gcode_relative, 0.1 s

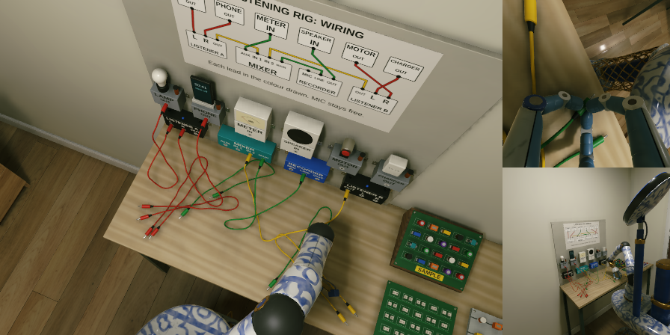R 353 -194 20, -55 -7 -83, -50 82 26, 8, tips 0 -14 132, 7 4 130, -12 7 132. Base. Camera 199 -93 1282, 35 13 -93, 38 -92 1

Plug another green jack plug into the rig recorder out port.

G91 G1 X0.8 Y-0.1 Z7.9 A-0.7 B-0.2 C0.7 S0.0
M100 (thumb) 0.0 1.1 -0.1
M100 (middle) 1.1 -1.0 -1.0
